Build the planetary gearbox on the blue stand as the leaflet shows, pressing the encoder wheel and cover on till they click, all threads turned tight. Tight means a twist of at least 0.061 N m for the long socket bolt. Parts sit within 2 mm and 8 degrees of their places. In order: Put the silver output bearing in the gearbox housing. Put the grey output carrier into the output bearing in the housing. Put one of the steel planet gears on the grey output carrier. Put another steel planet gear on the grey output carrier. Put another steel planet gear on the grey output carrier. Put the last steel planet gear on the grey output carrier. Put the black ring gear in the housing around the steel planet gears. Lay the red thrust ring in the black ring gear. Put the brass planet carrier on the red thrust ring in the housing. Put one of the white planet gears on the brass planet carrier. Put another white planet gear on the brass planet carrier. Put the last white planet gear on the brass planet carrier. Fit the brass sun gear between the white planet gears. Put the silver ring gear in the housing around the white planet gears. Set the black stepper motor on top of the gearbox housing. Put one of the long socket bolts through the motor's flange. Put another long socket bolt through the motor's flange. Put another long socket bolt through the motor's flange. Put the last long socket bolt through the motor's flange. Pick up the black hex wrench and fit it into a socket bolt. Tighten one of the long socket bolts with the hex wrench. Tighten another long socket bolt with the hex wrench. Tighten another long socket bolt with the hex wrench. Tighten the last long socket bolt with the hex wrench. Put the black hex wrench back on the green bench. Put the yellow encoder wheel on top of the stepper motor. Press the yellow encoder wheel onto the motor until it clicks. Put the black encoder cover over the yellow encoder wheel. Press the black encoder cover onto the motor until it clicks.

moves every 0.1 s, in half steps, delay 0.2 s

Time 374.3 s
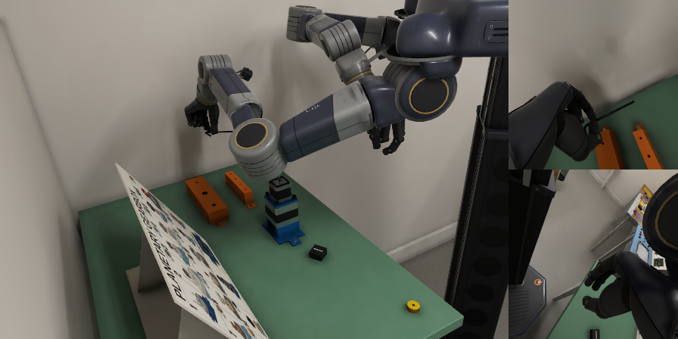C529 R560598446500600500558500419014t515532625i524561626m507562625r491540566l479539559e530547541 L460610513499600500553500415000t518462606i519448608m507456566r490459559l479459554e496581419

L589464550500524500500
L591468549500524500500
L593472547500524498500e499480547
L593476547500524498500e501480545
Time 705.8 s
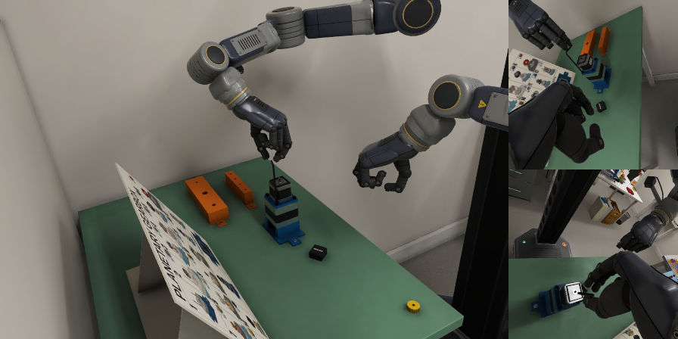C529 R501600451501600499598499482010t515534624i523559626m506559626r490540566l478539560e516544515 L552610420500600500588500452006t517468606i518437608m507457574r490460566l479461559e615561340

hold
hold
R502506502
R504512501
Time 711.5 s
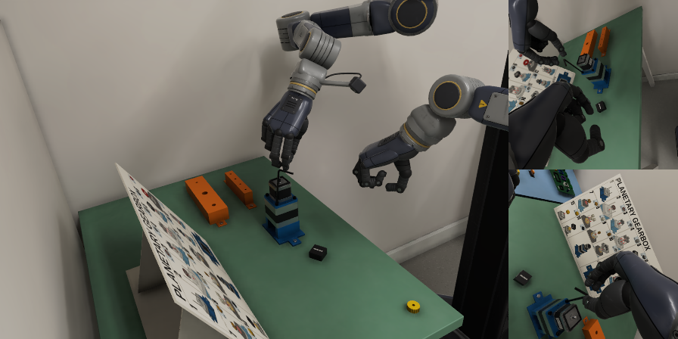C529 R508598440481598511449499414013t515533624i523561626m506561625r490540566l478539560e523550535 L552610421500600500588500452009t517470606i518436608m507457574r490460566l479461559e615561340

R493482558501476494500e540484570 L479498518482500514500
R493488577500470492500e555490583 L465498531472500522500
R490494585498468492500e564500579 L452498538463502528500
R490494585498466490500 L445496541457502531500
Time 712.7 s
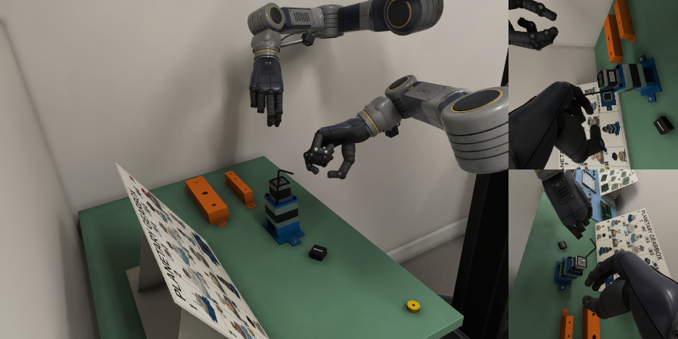C529 R503591482492600502505502400013t515532624i523561626m506561625r490540566l478539560e551552565 L524608437454566440584509446009t517470606i518436608m507457574r490460566l479461559e571559377

R493496569500470492500e493492497 L447502533459502530500
R496496554501476494500e491486498 L460502526468502525500
R499496535504484497500 L473500518479502516500
R501498516 L487500507489502508500
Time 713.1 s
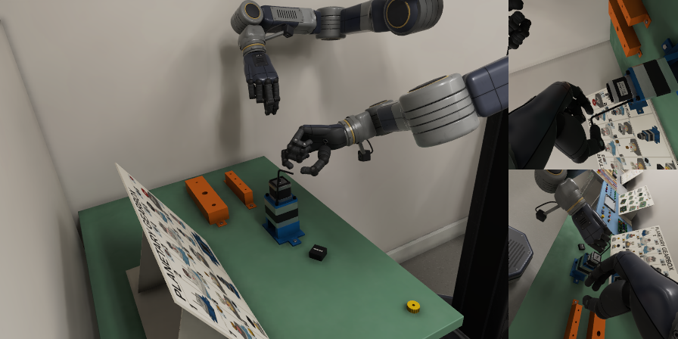C529 R501590499498600499529499404013t515532624i523561626m506561625r490540566l478539560e552552566 L511608445441531425581512442009t517470606i518436608m507457574r490460566l479461559e565560397

R502498502502498500500
L504500497500500502500
hold
hold
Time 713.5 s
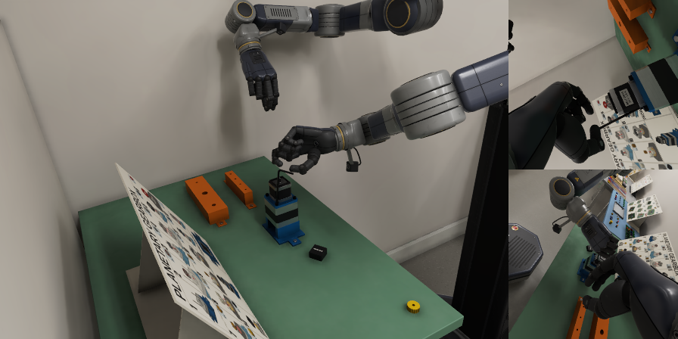C529 R500589504500600500536500407013t515532624i523561626m506561625r490540566l478539560e551551566 L507607447439518423579512440009t517470606i518436608m507457574r490460566l479461559e564561403

L502498500
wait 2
R504498497 L503498495
hold
R504498497
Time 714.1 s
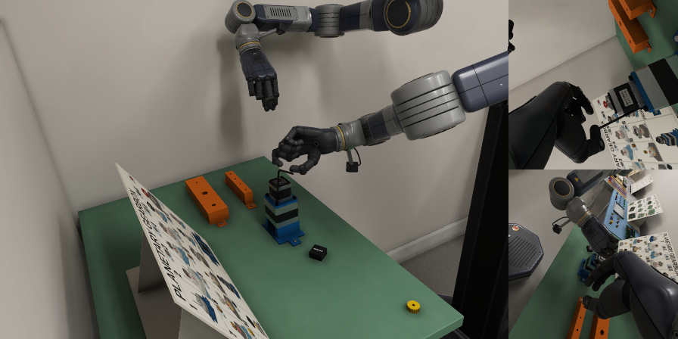C529 R500590504500600500536500407013t515532624i523561626m506561625r490540566l478539560e551551566 L507607447439518423579513440009t517470606i518436608m507457574r490460566l479461559e565561403

hold
hold
L496500493
L491502483
L488504478
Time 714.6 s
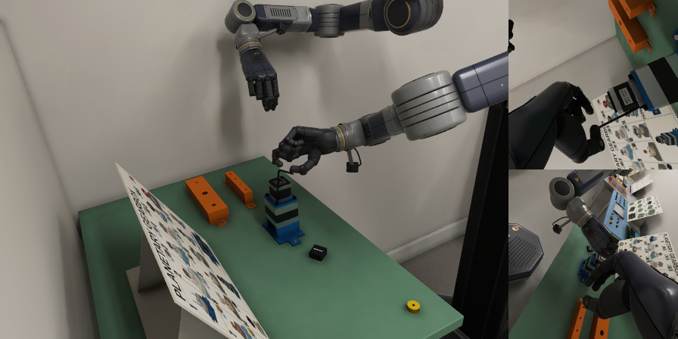C529 R500589504500600500536500407013t515532624i523561626m506561625r490540566l478539560e551551566 L507607447439518423579513440009t517470606i518436608m507457574r490460566l479461559e565561403

L488504478e499492486
L488504478e498490490
L490502482e500496490
L496500491
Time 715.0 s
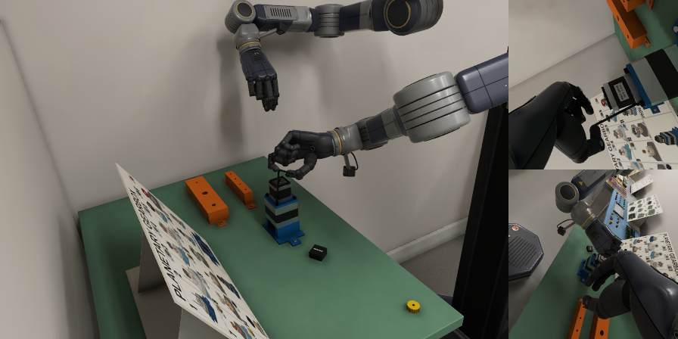C529 R500589504500600500536500407013t515532624i523561626m506561625r490540566l478539560e551551566 L504608443439518423579513440009t517470606i518436608m507457574r490460566l479461559e565560400

hold
hold
Lt500496500i500504500
Lt500495500i500505500
Li500505500
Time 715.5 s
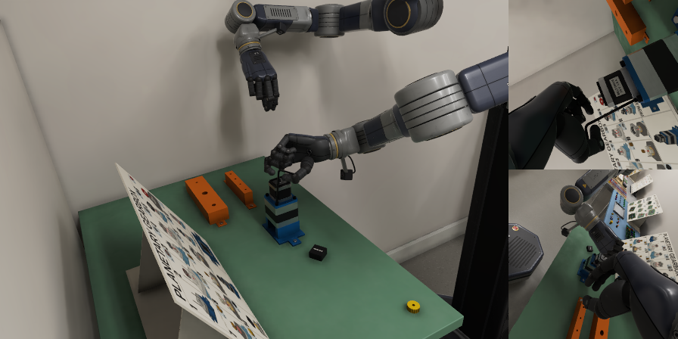C529 R500589504500600500536500407013t515532624i523561626m506561625r490540566l478539560e551551566 L502609440439518423579513440009t517470606i518436608m507457574r490460566l479461559e565559399

Li501505500
Li501505500
Lt500499500i500505500
Lt500498500i500505500
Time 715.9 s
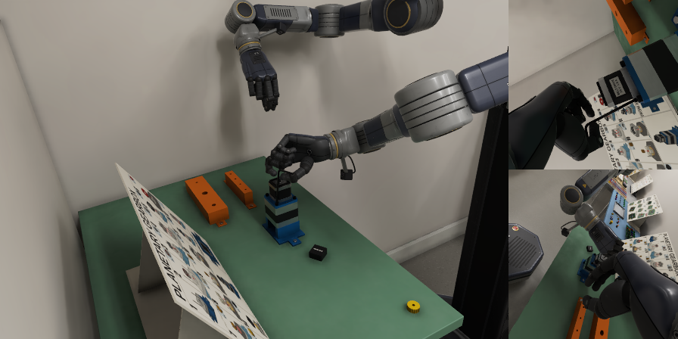C529 R500589504500600500536500407013t515532624i523561626m506561625r490540566l478539560e551551566 L502609440439518423579513440001t517465606i518441608m507457574r490460566l479461559e565559399

Lt500497500i500504499
Lt500496500
hold
Lt500500499
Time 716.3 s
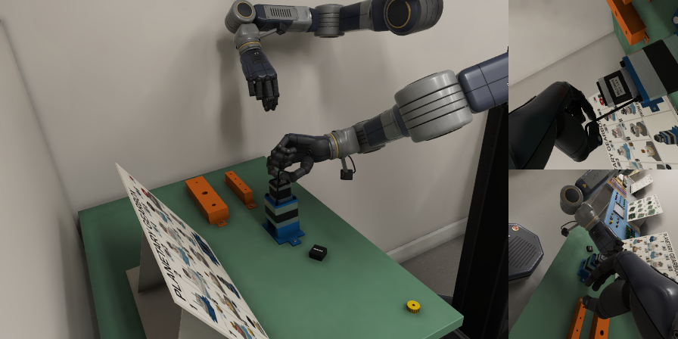C529 R500589504500600500536500407013t515532624i523561626m506561625r490540566l478539560e551551566 L502609440439518423579513440000t517463606i519447608m507457574r490460566l479461559e565559399

Lt501498498i501504498m500500498r500500498l500499499
Lm500500497r500500497l501500497
Lm500500497l501500497
Lm500500497r500500497l501500498
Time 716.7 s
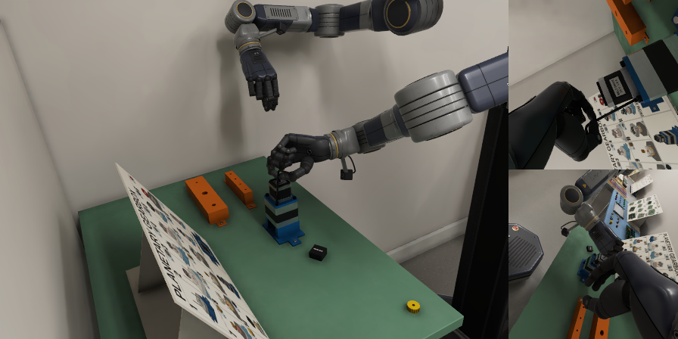C529 R500589504500600500536500407013t515532624i523561626m506561625r490540566l478539560e551551566 L502609440439518423579513440000t517463606i519448608m507457574r490460565l479461559e565559399

Lm500500497r499500497l500499498
Lm500500497
hold
L500500500497502496500m500499498r500499498l500499499
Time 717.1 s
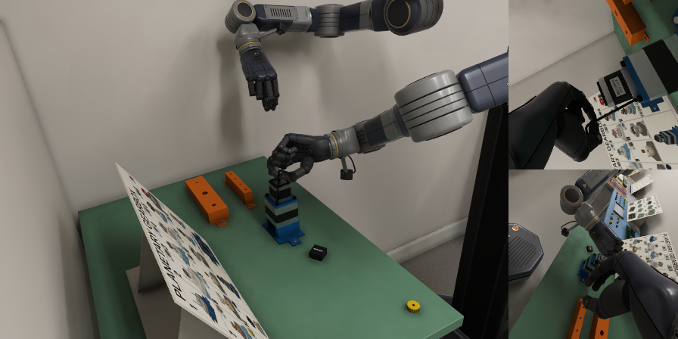C529 R500589504500600500536500407013t515532624i523561626m506561625r490540566l478539560e551551566 L502609440439518423579513440000t518463606i519448608m507457570r490460561l479461556e565559399

L496498503494502491500
L495498505492500489500
L495498505492500491500
L499494504495500495500
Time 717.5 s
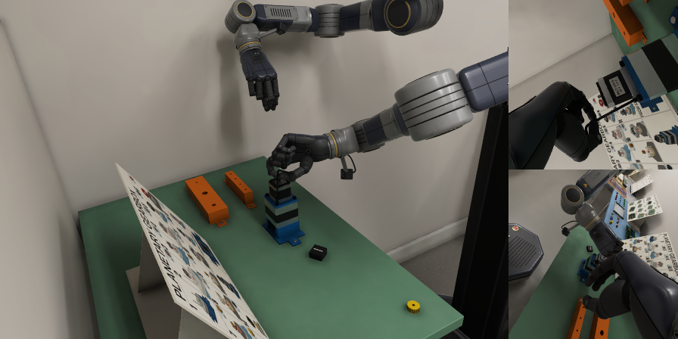C529 R500589504500600500536500407013t515532624i523561626m506561625r490540566l478539560e551551566 L501609441439519423579509439000t518463606i519448608m507456567r490459559l478459554e564559398

L502490500
L503482495
L504476489504500497500
L506478478514498489500
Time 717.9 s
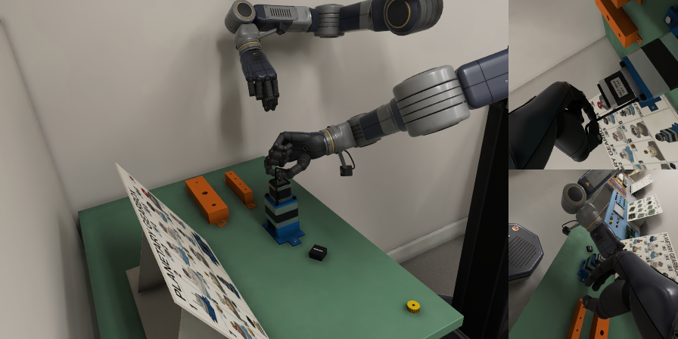C529 R500590504500600500536500407013t515532624i523561626m506561625r490540566l478539560e551551566 L500608442440518422579503439000t518463606i519448608m507456567r490459559l478459554e564557399

L506482468525498483500e505476444
L508484460529498482500
L510488455531496480500
L510490455533496479500
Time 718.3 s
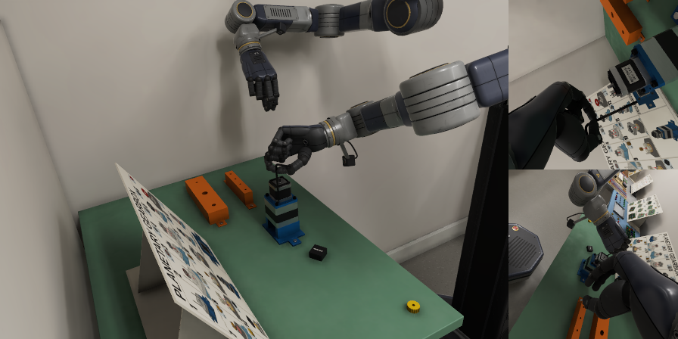C529 R500590504500600500536500407013t515532624i523561626m506561625r490540566l478539560e551551566 L501604438442530424580503440000t518463606i519448608m507456567r490459559l478459554e564554391

L508490456531496480500
L508490456531496480500e532486433
R506498499 L507492454531498480500e536486434
R515498491500496500500 L509492451531498480500e540488435
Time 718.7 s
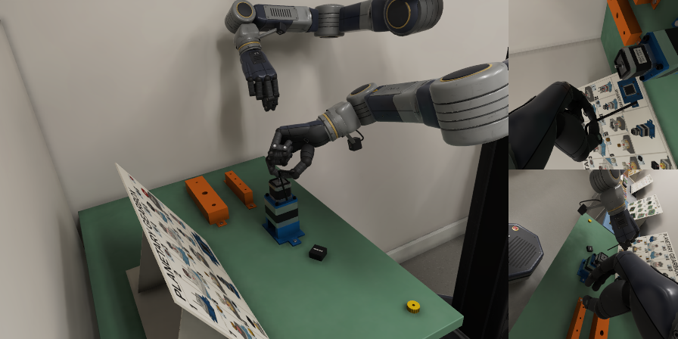C529 R500589504500600500536500407013t515532624i523561626m506561625r490540566l478539560e551551566 L503603428451555433582504443000t518463606i519448608m507456567r490459559l478459554e570551375

R526498479500492500500 L509492453532496477500
R544496463500484500500 L507492454532496477500
R560496452500478500500e493502495 L507492454531498480500
R572496441500474500500e488500492 L509492451531498480500
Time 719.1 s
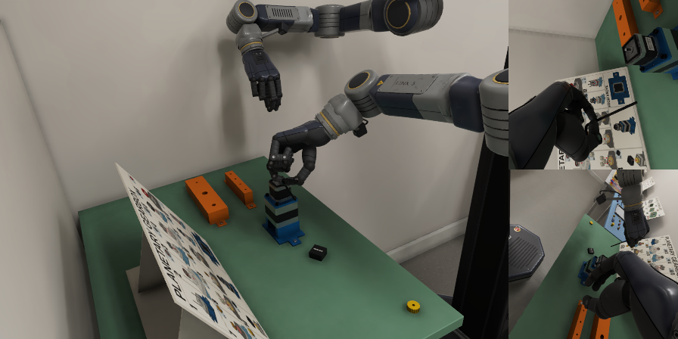C529 R503589502500600500539500408013t515532624i523561626m506561625r490540566l478539560e551551566 L505602419463577448584504446000t518463606i519448608m507456567r490459559l478459554e578548361

R577496436500472500500e484502489 L509492451533496479500
R579496436500470500500e477502484 L507494452533496479500
R579496436500470500500e469502480 L507496452531496480500
R577494436500470498500e462502473 L507494454531498480500
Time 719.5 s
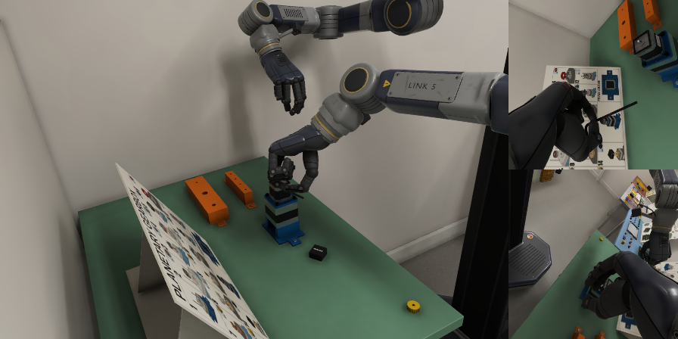C529 R517589490500600500556500417013t515532624i523561626m506561625r490540566l478539560e549552564 L506602410477592467586503449000t518463606i519448608m507456567r490459559l478459554e588547351

R577494436500472498500e457500466 L507494454531498480500
R579494436498472500500e453498458 L506496458529498480500
R579496437498472500500e450498451 L508498466523498483500
R572496441500474498500e446496445 L506498480515498491500
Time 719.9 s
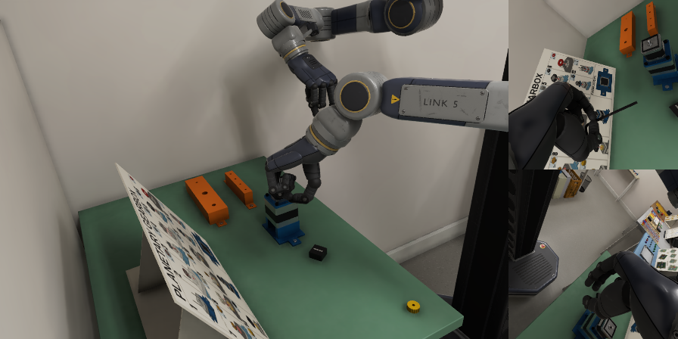C529 R534588476500600501573500431013t515532624i523561626m506561625r490540566l478539560e542552559 L508601400492599489587501451000t518463606i519448608m507456567r490459559l478459554e596548345

R563496449500476498500
R548496464498482500500
R530498478498490500500
R515498491
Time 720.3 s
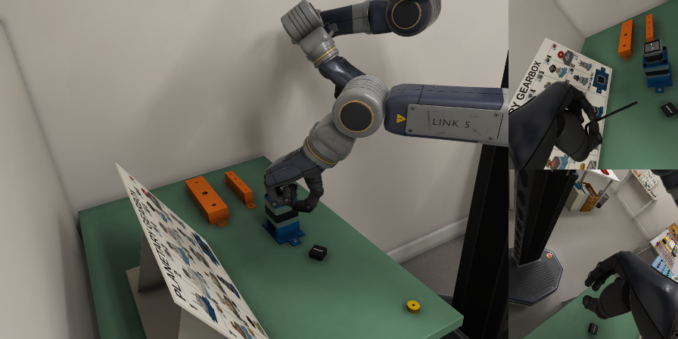C529 R549587463500600501585500448013t515532624i523561626m506561625r490540566l478539560e531551547 L509601396500600501588500452000t518463606i519448608m507456567r490459559l478459554e599551344

R506498499500498500500
L502498502
hold
hold
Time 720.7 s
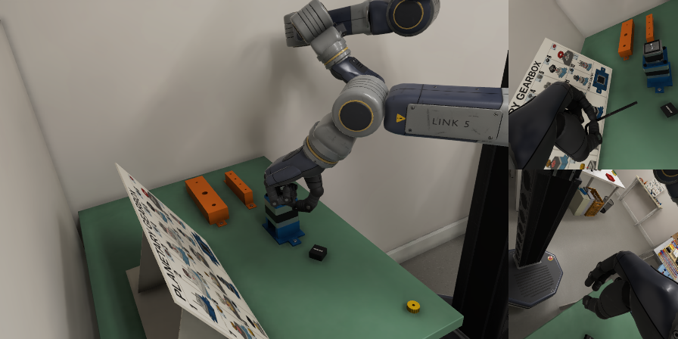C529 R553587460500600500588500452013t515532624i523561626m506561625r490540566l478539560e528551544 L509601396500600500588500452000t518463606i519448608m507456567r490459559l478459554e599551344

R502500500
hold
B500500499
R504500497 B501500498
R505500495500498500500 B501500496
R505498495 B501499495
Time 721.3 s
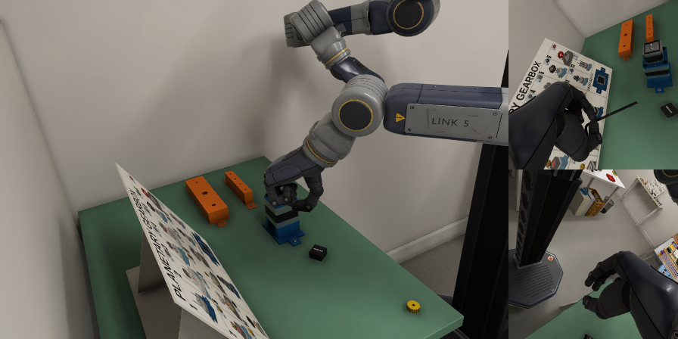C529 R553587460500600500588500452013t515532624i523561626m506561625r490540566l478539560e528551543 L509601396500600500588500452000t518463606i519448608m507456567r490459559l478459554e599551344

R505498495500498500500 B502499494
R507498495500498500500 B502499493
R507500493500496500500 B502499492
R508500490 B503499491
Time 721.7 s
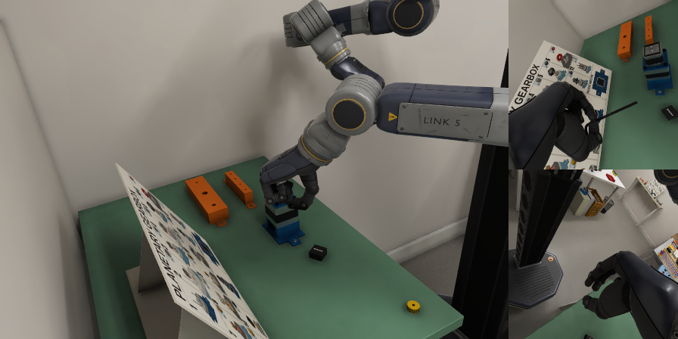C529 R553587460500600500588500452013t515532624i523561626m506561625r490540566l478539560e527551543 L507601398500600500587500450000t518463606i519448608m507456567r490459559l478459554e596551344

R510500490500496500500 B504499490
R510500490500494500500 B503499488
R512500487498494500500e490494482 B503499487
R514498487498494500500 B504499486
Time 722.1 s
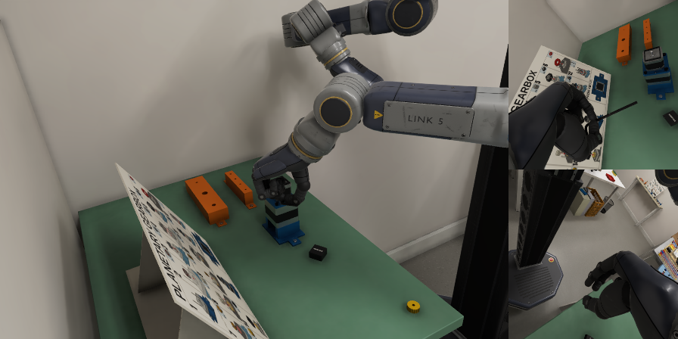C529 R553587459500600501588500452013t515532624i523561626m506561625r490540566l478539560e526551543 L504601402500600500585500448000t518463606i519448608m507456567r490459559l478459554e592551345

R514498487500494500500 B505499486
R511500486500494500500 B505499485
R513500483500494500500 B505498483
R515498483500494500500 B505498482
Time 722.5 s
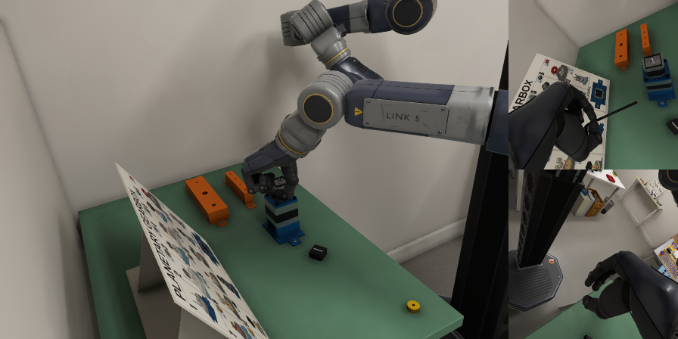C529 R553587459500600500588500452013t515532624i523561626m506561625r490540566l478539560e526550543 L499601407500600500583500444000t518463606i519448608m507456567r490459559l478459554e585551347

R515498485500492500500 B505498482
R515500483500492500500 B505498481
R517500480500492500500 B506498480
R517500480500492500500e484494472 B506498479
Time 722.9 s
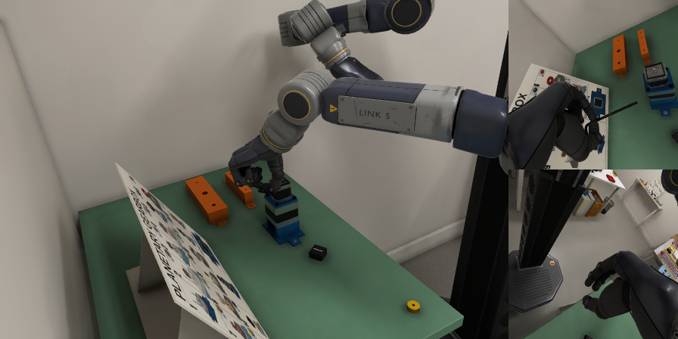C529 R553587460500600500588500452013t515532624i523561626m506561625r490540566l478539560e524550543 L494601414500600500580500440000t518463606i519448608m507456567r490459559l478459554e577551349

R516498478500492500500e483492475 B506498479
R516498478498492500500 B506498479
R518498480498492500500 B507498478
R518500480500490500500 B507498477
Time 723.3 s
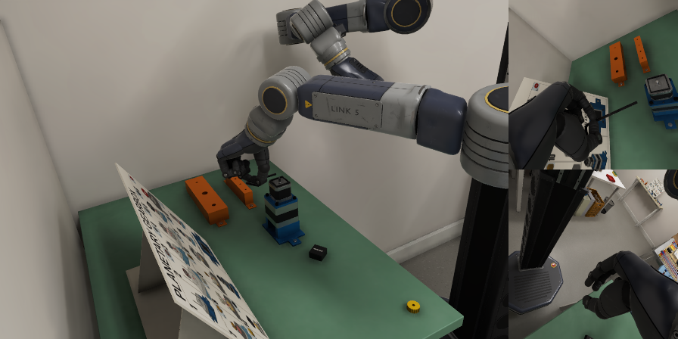C529 R553587459500600500588500452013t515532624i523561626m506561625r490540566l478539560e523549543 L488601422500600500576500435000t518463606i519448608m507456567r490459559l478459554e567551352

R518500478500490500500 B507498476
R518500476500490500500 B507498476
R520498476500490500500 B507498476
R520500478500490500500 B507497476
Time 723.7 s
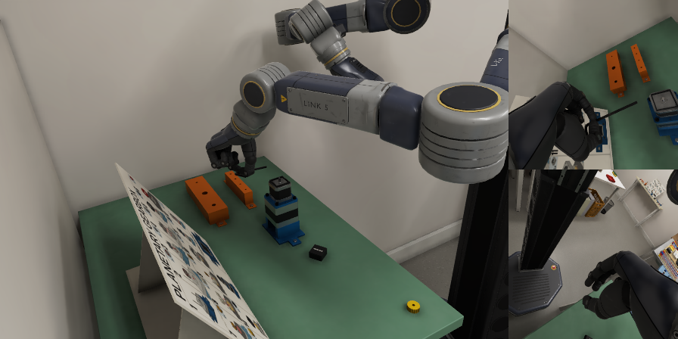C529 R553587459500600500588500452013t515532624i523561626m506561625r490540566l478539560e522549543 L483601432500600500571500430000t518463606i519448608m507456567r490459559l478459554e556551356

R520500478500490500500e486492468 B507497475
R520500478500492500500 B507498475
R520498476498492500500 B507498475
R520498476498490500500 B507497475
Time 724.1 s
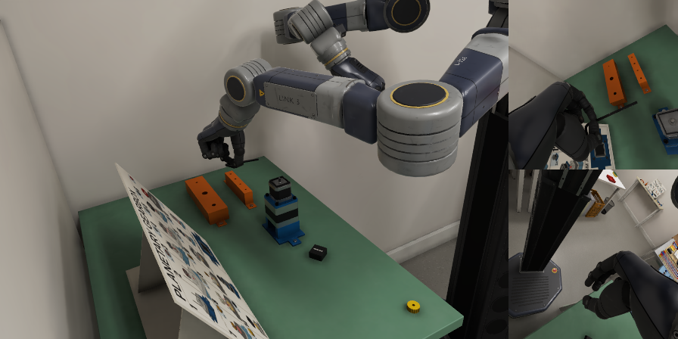C529 R553587460500600501588500452013t515532624i523561626m506561625r490540566l478539560e521548543 L477601443500600500566500425000t518463606i519448608m507456567r490459559l478459554e545551362

R520498476500490500500 B507497475
R520500478500490500500 B508498475
R520500478500490500500 B508498476
R518500476500490500500 B507498476
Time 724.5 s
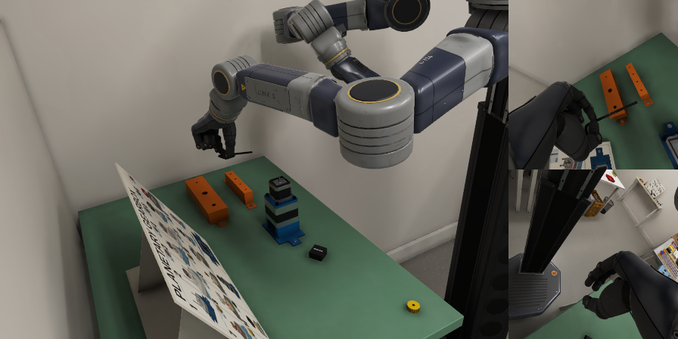C529 R553587459500600500588500452013t515532624i523561626m506561625r490540566l478539560e521548544 L473601454500600500560500420000t518463606i519448608m507456567r490459559l478459554e535551368

R518498476500490500500 B507498476
R520498478498490500500e490496469 B507498476
R520500478498490500500e490492469 B507497476
R518500478500490500500e490496467 B507497476
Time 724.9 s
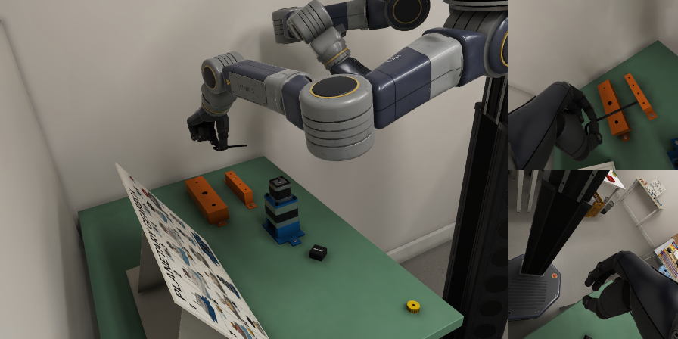C529 R553587459500600500588500452013t515532624i523561626m506561625r490540566l478539560e520548543 L469601465500600500554500416000t518463606i519448608m507456567r490459559l478459554e524551375

R518498480500492500500 B507498477
R518500480500492500500 B506498478
R518500478500492500500 B506498478
R518500478500492500500 B506498479
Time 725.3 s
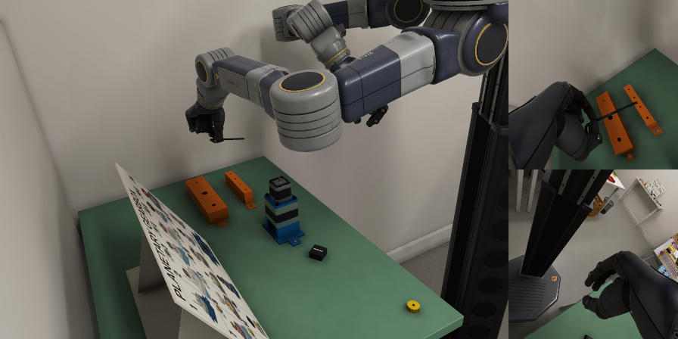C529 R553587459500600500588500452013t515532624i523561626m506561625r490540566l478539560e521546543 L466601476500600500548500412000t518463606i519448608m507456567r490459559l478459554e515551383

R517498480498492500500 B506498480
R515498483498492500500 B506498480
R515500485500492500500 B506498481
R515500483500492500500 B505498482
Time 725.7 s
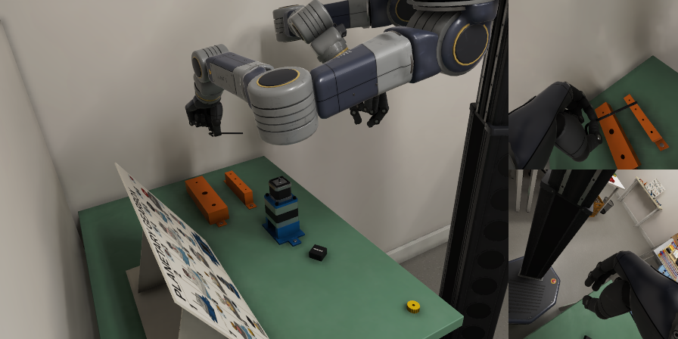C529 R553587459500600500588500452013t515532624i523561626m506561625r490540566l478539560e521547543 L465601486500600500542500409000t518463606i519448608m507456567r490459559l478459554e507551390

R515500483500492500500 B505498482
R515498485500494502500 B505499483
R514498487500494502500 B505499485
R511500486500494500500e495494485 B504499486
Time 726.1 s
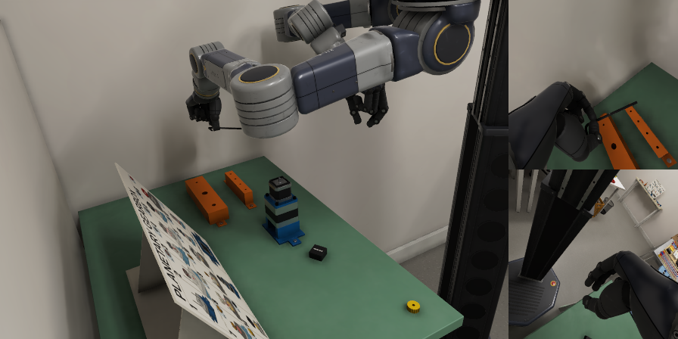C529 R553587459500600500588500452013t515532624i523561626m506561625r490540566l478539560e522547543 L464601495500600500537500407000t518463606i519448608m507456567r490459559l478459554e501551397

R510500488500496500500 B504498486
R512500489500496500500 B504499487
R510498490500496500500 B503499488
R508500490500496500500 B503499490
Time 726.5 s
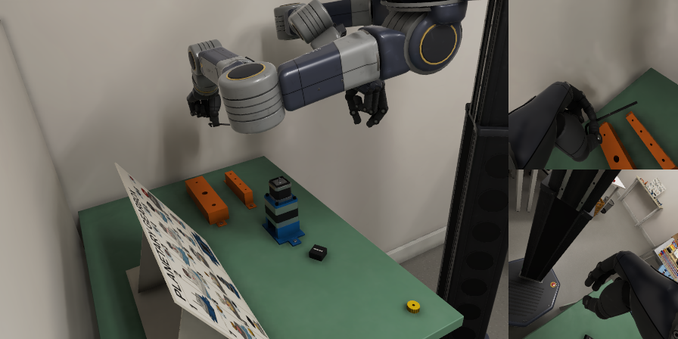C529 R553587459500600500588500452013t515532624i523561626m506561625r490540566l478539560e522545544 L464601502500600500533500405000t518463606i519448608m507456567r490459559l478459554e496551403

R510500490498496500500 B503499491
R509500494498496500500 B502499492
R507498495500496500500 B502499493
R507498495 B502500494
